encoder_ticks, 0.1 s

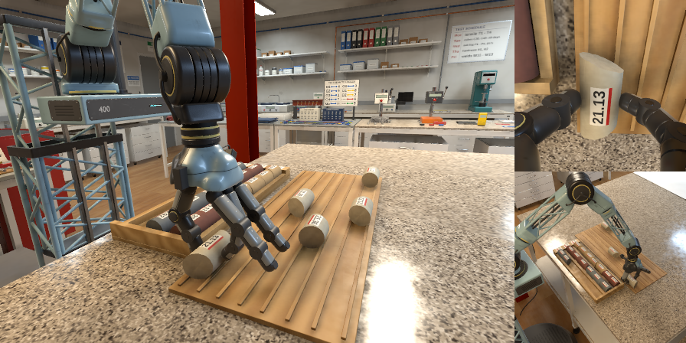R joints 22 49 -3 103 6 28 -29, 668 -272 50, 2 0 -100, 100 -1 2, 40, tips 0 -33 176, 30 119 162, 0 30 178, -30 122 159. Torso joints 673. Base. Camera 931 -636 301, -41 87 -27, 91 42 -3
2293,2601,2008,3219,2121,2362,1721,40,0,-33,176,30,119,162,0,30,178,-30,122,159,673,0,0,2048

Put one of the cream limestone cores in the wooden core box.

2293,2601,2008,3219,2121,2362,1721,24,0,-6,166,30,112,167,0,-9,161,-30,115,165,673,0,0,2048
